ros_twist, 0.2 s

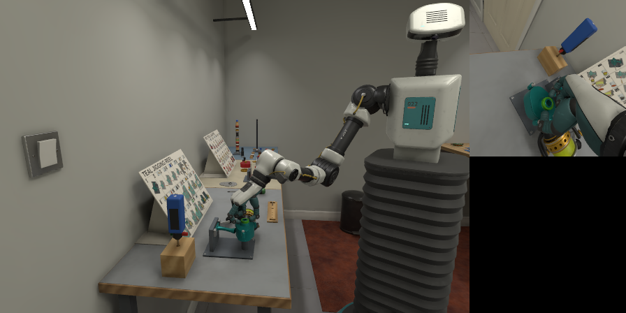R 540 -407 892, 0 -1 -100, 88 -48 1, 19, tips 17 23 108, 17 70 109, 7 45 64, -10 42 57, -21 41 52. Base. Camera 1200 100 1300, -76 -62 -21, -63 78 -2

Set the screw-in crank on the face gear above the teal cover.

twist: {linear: {x: 0.000, y: 0.000, z: 0.000}, angular: {x: 0.00, y: 0.00, z: 0.00}}
gripper: {position: 0.019}
thumb: {thumb_x: 0.003, thumb_y: 0.005, thumb_z: -0.005}
index: {index_x: 0.000, index_y: 0.000, index_z: 0.000}
middle: {middle_x: 0.000, middle_y: -0.003, middle_z: 0.028}
ring: {ring_x: 0.001, ring_y: -0.007, ring_z: 0.019}
little: {little_x: 0.000, little_y: -0.011, little_z: 0.021}
cmd_vel: {linear: {x: 0.000, y: 0.000}, angular: {z: 0.00}}
